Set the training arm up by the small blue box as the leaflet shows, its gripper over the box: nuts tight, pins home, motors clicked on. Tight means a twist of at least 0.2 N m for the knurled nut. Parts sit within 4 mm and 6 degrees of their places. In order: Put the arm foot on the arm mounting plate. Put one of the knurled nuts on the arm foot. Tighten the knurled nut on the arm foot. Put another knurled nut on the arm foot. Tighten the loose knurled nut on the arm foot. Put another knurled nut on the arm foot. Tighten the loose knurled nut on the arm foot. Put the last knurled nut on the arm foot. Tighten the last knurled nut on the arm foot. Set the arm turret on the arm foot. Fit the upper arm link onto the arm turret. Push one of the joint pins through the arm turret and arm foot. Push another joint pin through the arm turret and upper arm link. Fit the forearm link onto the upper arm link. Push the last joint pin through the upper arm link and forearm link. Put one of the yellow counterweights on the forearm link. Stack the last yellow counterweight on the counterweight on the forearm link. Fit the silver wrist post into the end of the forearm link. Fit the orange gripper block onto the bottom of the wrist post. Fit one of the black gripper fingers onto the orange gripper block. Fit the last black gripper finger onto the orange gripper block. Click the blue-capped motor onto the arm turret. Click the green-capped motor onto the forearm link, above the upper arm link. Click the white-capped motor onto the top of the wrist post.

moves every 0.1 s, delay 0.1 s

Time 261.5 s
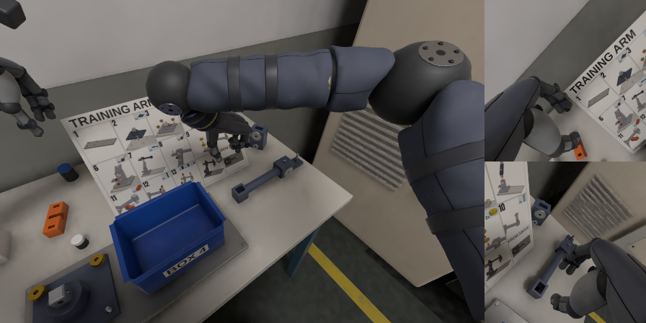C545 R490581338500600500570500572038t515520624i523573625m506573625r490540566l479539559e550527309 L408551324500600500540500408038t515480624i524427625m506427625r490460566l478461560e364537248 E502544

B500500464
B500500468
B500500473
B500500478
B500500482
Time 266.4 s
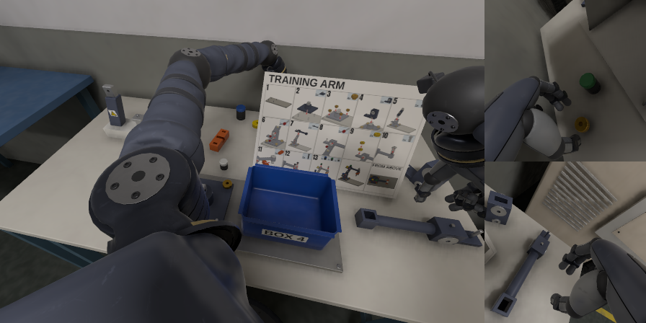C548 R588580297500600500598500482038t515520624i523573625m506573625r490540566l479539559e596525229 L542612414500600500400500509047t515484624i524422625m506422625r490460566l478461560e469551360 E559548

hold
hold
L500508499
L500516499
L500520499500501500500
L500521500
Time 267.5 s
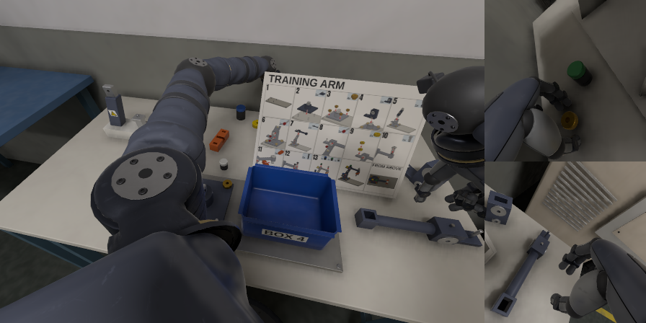C548 R588580297500600500598500482038t515520624i523573625m506573625r490540566l479539559e596525229 L542623414500600500400500510047t515484624i524422625m506422625r490460566l478461560e471556360 E559548

Lt500496500i500504500m500504500
Lt500495500i500505500
Li500505500m500504500
Lt500496500i500505500m500504500
Lt500497500i500505500m500504500
Lt500497500i500505500m500504500
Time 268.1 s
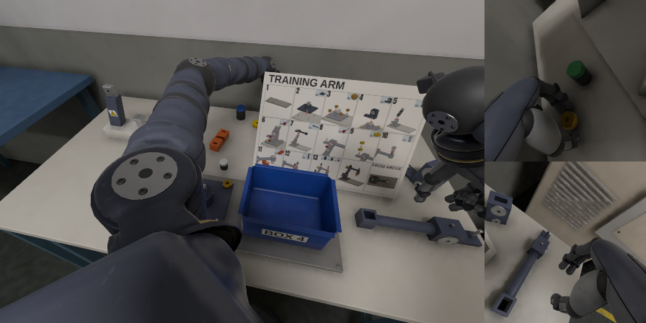C548 R588580297500600500598500482038t515520624i523573625m506573625r490540566l479539559e596525229 L542623414500600500400500510035t515478624i524429625m506428625r490460566l478461560e471556360 E559548

Lt500497500i500505500m500504500
Lt500497500i500505500m500504500
Lt500497500i500505500m500504500
Lt499497500i500506500m500504500
Lt499497500i500503500m500504500
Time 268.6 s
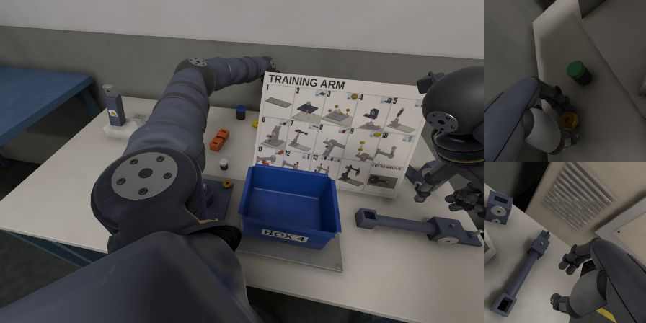C548 R588580297500600500598500482038t515520624i523573625m506573625r490540566l479539559e596525229 L542623414500600500400500510025t515474624i524436626m506434625r490460566l478461560e471556360 E559548

Lt500501500i500500499m500504500
Lm500504500
Lt501496499i499505499m500501499l500500499
Lt501488498i499508499m500502499r500500498l501499498
Li499507499r500500497l501500497
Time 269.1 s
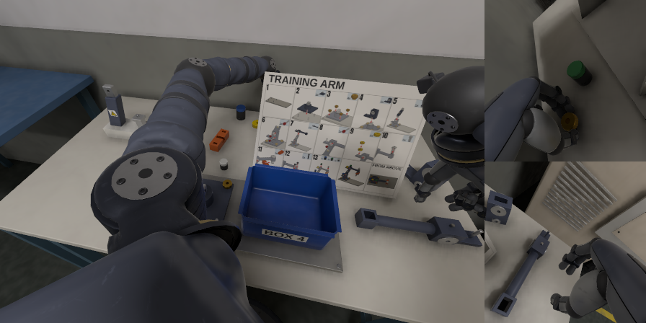C548 R588580297500600500598500482038t515520624i523573625m506573625r490540566l479539559e596525229 L542623414500600500400500510022t515474624i524438625m506437625r490460565l478461559e471556360 E559548

Lt501487497m500503498l501499497
Li499507498m500504498r500500497
Lr500500497l501500498
Ll500500498
Li498507498r500500497l500500498
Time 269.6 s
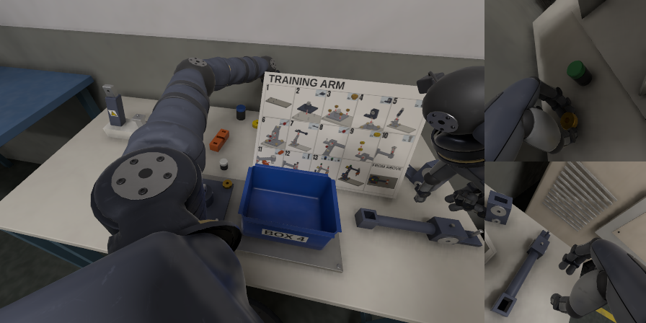C548 R588580297500600500598500482038t515520624i523573625m506573625r490540566l479539559e596525229 L542623414500600500400500510020t514473624i525438626m506437625r490460561l479460555e471556360 E559548

L500498500
L500488499r500499497l500499498
L500474498
Re500500500 L500459496e489481500
L500449493r500499499l500499498e488479499
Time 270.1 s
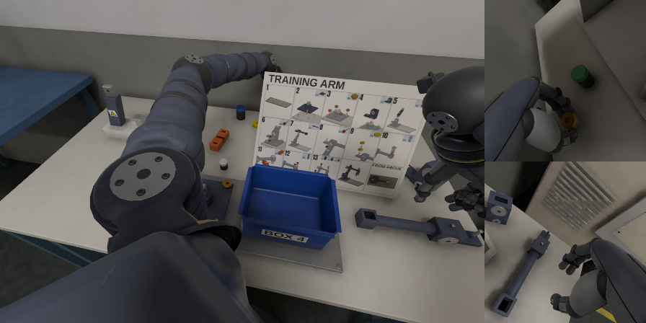C548 R588580297500600500598500482038t515520624i523573625m506573625r490540566l479539559e596525229 L542615413500600500400500510020t514473624i524438626m506437625r490459558l479459553e468551360 E559548

L500442491e487479497
L500439489e487480496
L499439486t502488497i499508497r499499499e489482497
L499440484t502487497i499509497m500505499e491483496
L499440481t502485496i498510497m500506498r499499499e493484496
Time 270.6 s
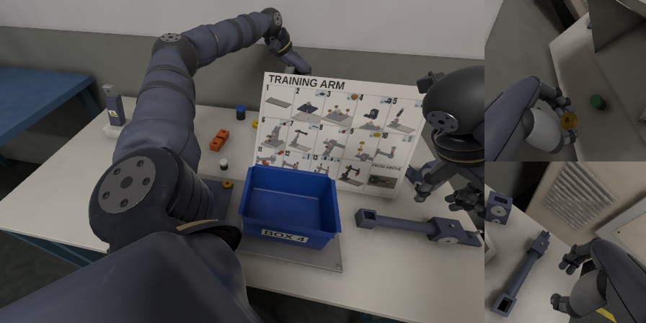C548 R588580297500600500598500482038t515520624i523573625m506573625r490540566l479539559e596526229 L542584407500600500400500510020t514473624i524438626m506437625r490458557l478458551e461541358 E559548

L500441478t503484496i498510497r500499499e495484496
L499443475e497484497
L499445471e495484495
L499447466m499506498
L498450462
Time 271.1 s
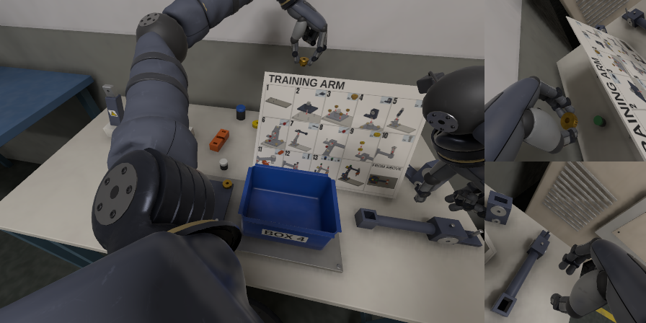C548 R588580297500600500598500482038t515520624i523573625m506573625r490540566l479539559e596525229 L542552394500600500400500510020t514472624i524438626m507437625r490457556l478458551e458532356 E559548

L498456457
L498462452
L498471446
L498480442e490494496
L497493440e487498496
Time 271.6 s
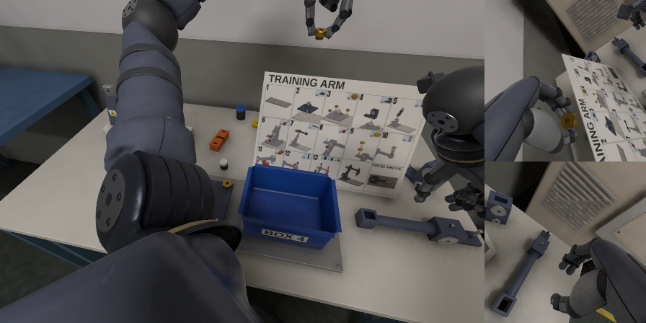C548 R588580297500600500598500482038t515520624i523573625m506573625r490540566l479539559e596525229 L541532367500600500400500510020t514472624i524438626m506437625r490457556l478458551e455528354 E559548

L497505439
L497519443
L498529448
L499536458
L499537469
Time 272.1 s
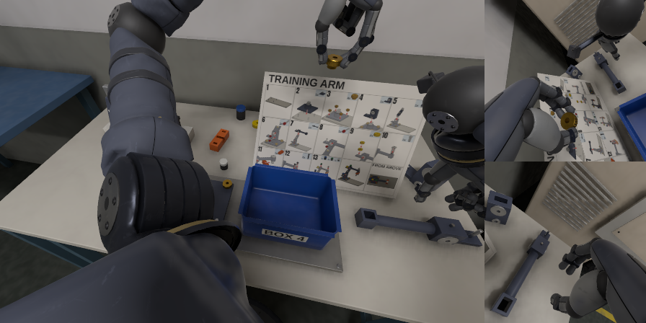C548 R588580297500600500598500482038t515520624i523573625m506573625r490540566l479539559e596525229 L540540337500600501400500510020t514472624i524438626m506437625r490457556l478458551e449533354 E559548

L499531480
L500522489
L500512495
L500504498500500500500
Li498511496
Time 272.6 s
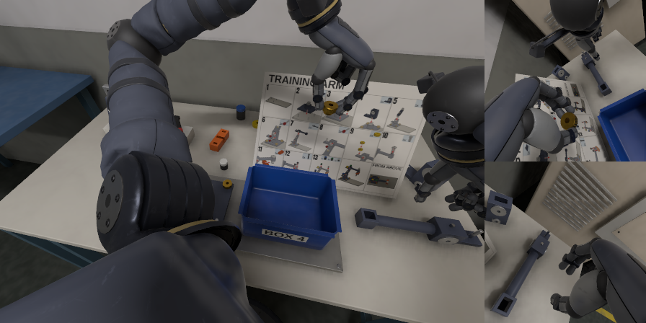C548 R588580297500600500598500482038t515520624i523573625m506573625r490540566l479539559e596525229 L539552329500600500400500510020t514472624i524438626m506437625r490457556l478458551e446537354 E559548

hold
hold
Lt503486497i498509497m500504499
Lt503489497i498508497m500502499 B499500502
B497500508
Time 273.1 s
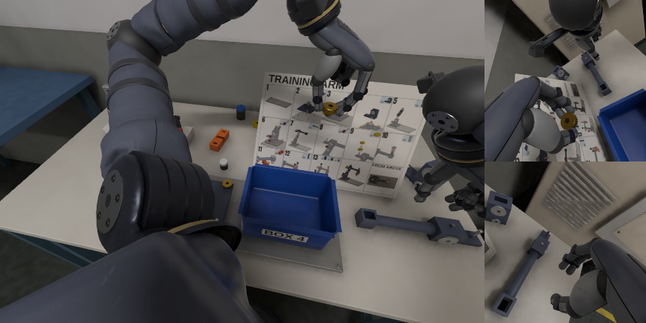C548 R588580297500600500598500482038t515520624i523573625m506573625r490540566l479539559e596525229 L539552329500600500400500510020t514473624i524439625m506437625r490457556l478458551e446537353 E559548

B495500518
B492500529
B489500538
R498499501 L498499500 B487499546
L498499500 B485499554
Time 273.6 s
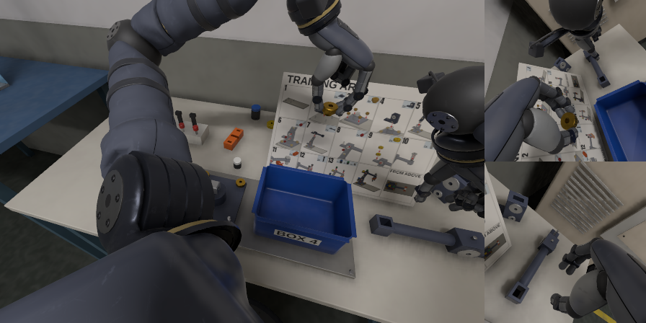C548 R588580297500600500598500482038t515520624i523573625m506573625r490540566l479539559e595525231 L539552329500600500400500510020t515473624i524438625m506437625r490457556l478458551e443537352 E559548

B483499560
B481499566
B479499571
B478498576
L498500499 B477498579
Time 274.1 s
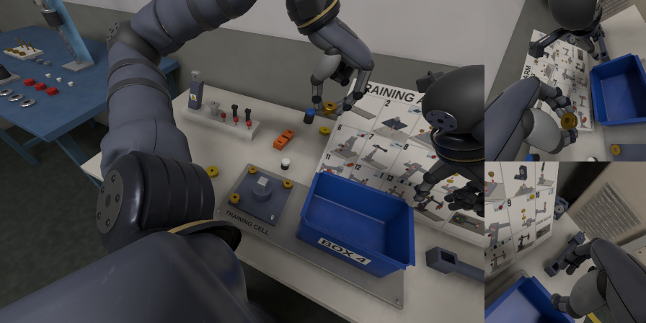C548 R588580297500600500598500482038t515520624i523573625m506573625r490540566l479539559e594525232 L539552329500600500400500510020t515473624i524438625m506437625r490457556l478458551e441537351 E559548

R499500500 B477498579
B477498578
L501499499 B477498578
B478498576
B479498573
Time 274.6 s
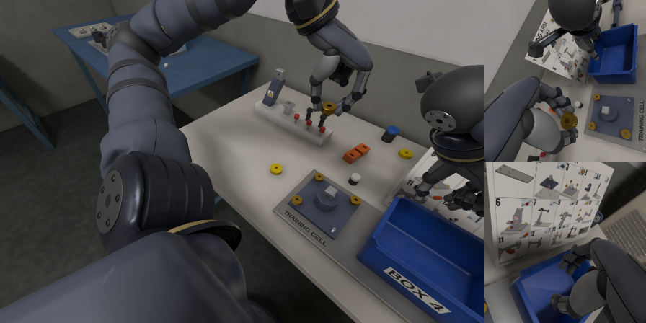C548 R588580297500600500598500482038t515520624i523573625m506573625r490540566l479539559e595525232 L539552329500600500400500510020t515473624i524438625m506437625r490457556l478458551e441537351 E559548

B480498569
B481499564
B483499557
B485499551
R501500499 B488499543
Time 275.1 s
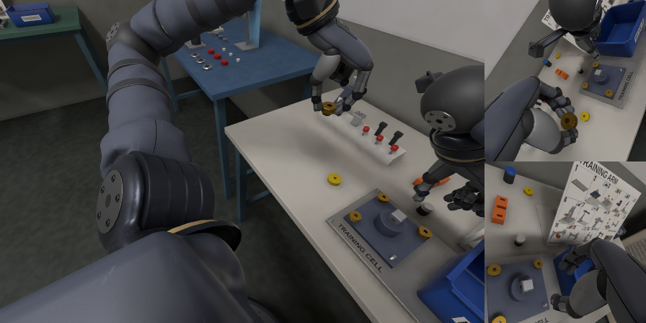C548 R588580297500600500598500482038t515520624i523573625m506573625r490540566l479539559e596525229 L539552329500600500400500510020t515473624i524438625m506437625r490457556l478458551e446537354 E559548

R501500499 B491499534
L502500499 B493499525
R502500499 B495499516
L502499499 B498499507
R501500499
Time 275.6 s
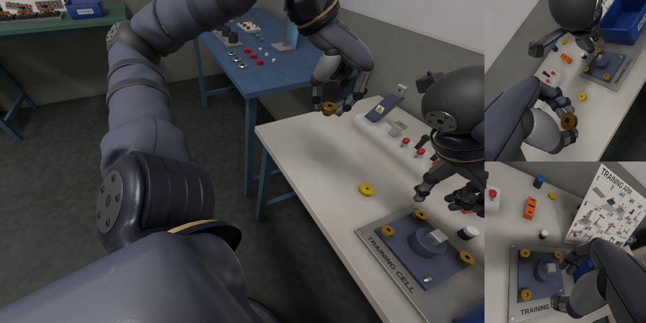C548 R588579297500600500598500482038t515520624i523573625m506573625r490540566l479539559e596525229 L539552329500600500400500510020t515473624i524438625m506437625r490457556l478458551e447537354 E559548

hold
hold
hold
hold
hold
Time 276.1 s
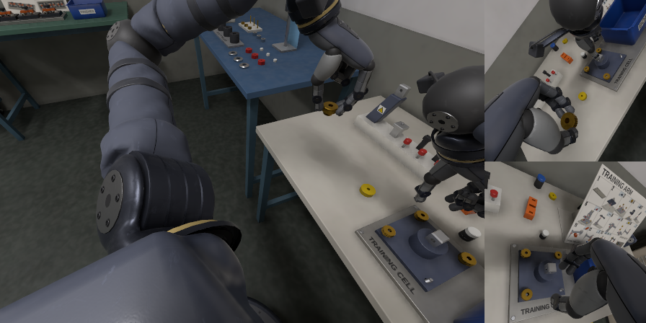C548 R588579297500600500598500482038t515520624i523573625m506573625r490540566l479539559e596525229 L540552329500600500400500510020t515473624i524438625m506437625r490457556l478458551e446537354 E559548

hold
B500500500 E493499
E473497
Lt501489497i498509497m501502499 E443494
E411491
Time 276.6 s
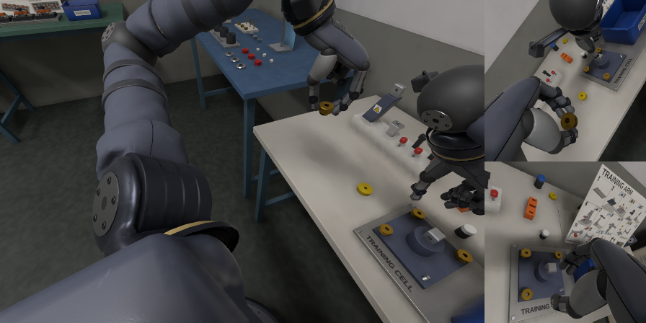C548 R583580302500600500599500488038t515520624i523573625m506573625r490540566l479539559e596526235 L533552331500600500400500504020t515473624i524438625m506437625r490457556l478458551e439537350 E556548

E382487
E362485
E351484
E353484
Lt503489498 E365485
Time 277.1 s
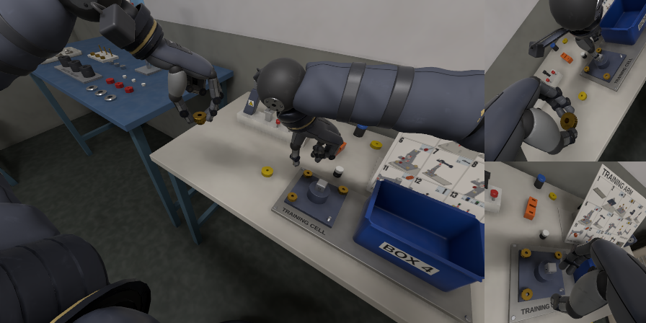C543 R509582338500600500580500559038t515520624i523573625m506573625r490540566l479539559e564527298 L452554324500600500425500434020t513473624i524439625m507436625r490457556l478458551e371539273 E512543

E387487
E418491
E452495
hold
hold
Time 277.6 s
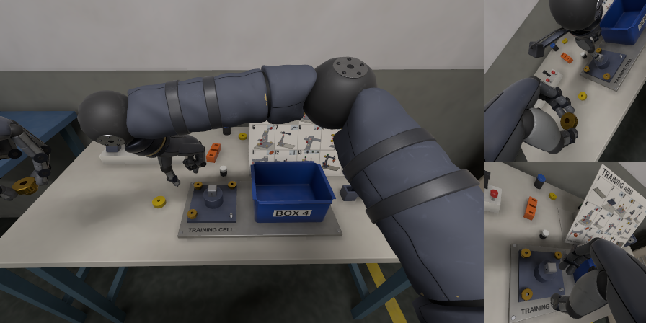C540 R462583331500600500549500587038t515520624i523573625m506573625r490540566l479539559e529529317 L416555295500600500459500409020t514473624i524439625m507436625r490457556l478458551e363540215 E488540

hold
hold
hold
hold
R506493509500499500500e507491499 Lt504489497
R512486518500498500500e516480497 L502500501
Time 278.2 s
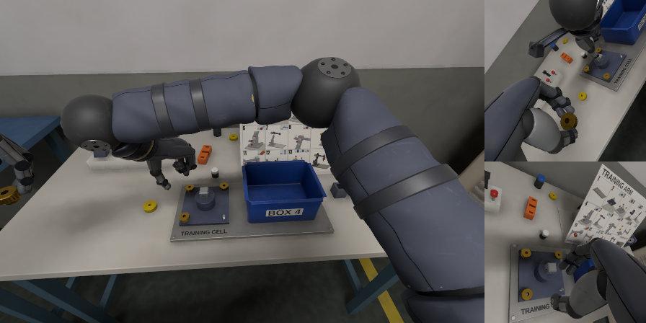C540 R461582332500600500547500588038t515520624i523573625m506573625r490540566l479539559e529527318 L415555294500600500461500408020t514473624i524439625m507436625r490457556l478458551e363540213 E487540

R523480524500497500500e527471495 L512499506500498500500
R534476527500496500500e537475497 L523500511500495500500
R545474526500495500500e548484500 L535506518500493500500
R551476522500495500500e555490500 L544514523500493500500
R555478517500495500500e559493497 L549521525500493500500t502488497
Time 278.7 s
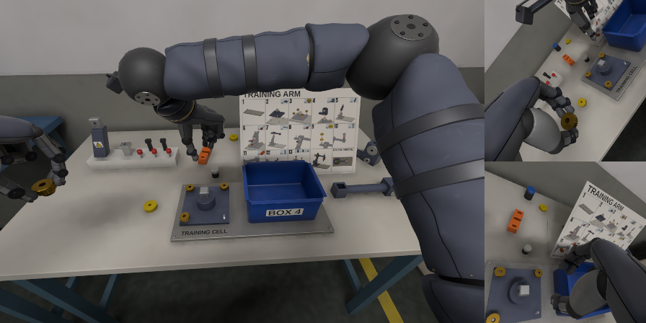C540 R480569345500600500540500592038t515520624i523573625m506573625r490540566l479539559e551516317 L429558302500600500469500405021t515473624i524438625m507437625r490457556l478458551e366531224 E487540

R557480512500495500500e561496493 L550525526500493500500t502486497i498510497m499504500
R559481507500495500500e561499489 L550528525500493500500t502484496i498511496m499505499
R560483503500495500500e561502484 L549531525501493500500
R560486498500495500500e560506480 L547533524501494499500i498512496
R560488494500495500500e559511476 L545535524501494499500
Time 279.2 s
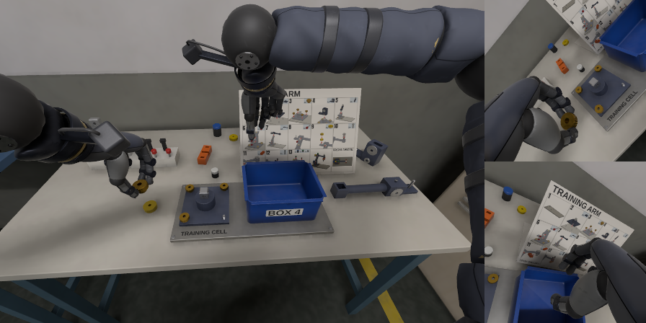C540 R512560349499600500530500595038t515520624i523573625m506573625r490540566l479539559e585517310 L455574316500600499481499402020t515473624i524439625m506437625r490457556l478458551e380518253 E487540

R559491488500495499500e557514472 L544538523501493500500
R557494482500495499500 L543540522500494500500
R549497477499495500500 L540543521500494500500
R539500475499496500500 L536545520501494500500
R525501478500497499500 L530544517501494499500
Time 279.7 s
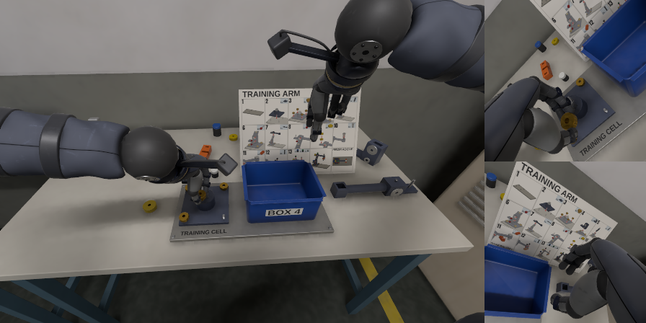C540 R541557339499600500521500598038t515520624i523573625m506573625r490540566l479539559e612527294 L478597328500600499492499400020t514473624i524439625m506437625r490457556l478458551e402523280 E487540

R514502483500498499500 L523541513501495499500e531522527
R505502490 L515533509501496500500
R501500497 L508523505
L503512502
Lt503489497i499509497m501502499
